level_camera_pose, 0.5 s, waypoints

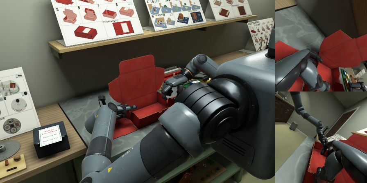R 125 474 895, -34 93 -16, -84 -38 -39, 25, tips 18 18 107, 27 76 109, 6 44 75, -13 40 67. L -61 475 844, 86 7 51, 48 -44 -76, 45, tips 17 -5 123, 27 -88 125, 6 -44 75, -13 -40 67. Base. Camera 555, -2 42 91, 100 5 0
R531618474466593484416462461025t500500500i500500500m500500500r500500500 L485619461586507551548456424045t500500500i500500500m500500500r500500500 B500500500

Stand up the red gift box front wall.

R527622479466593483416462461028t499497501r500500499 L484624461584508553554479418049i501492498m500500499r500499500
